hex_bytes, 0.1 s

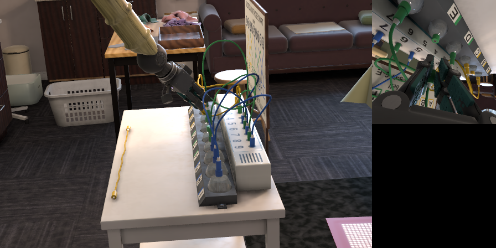R 10 555 1788, 56 71 43, -60 0 80, 13. Base. Camera 1515, -2 33 94, 100 6 0

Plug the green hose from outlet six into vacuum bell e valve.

80B7F080A800800800F16800800800
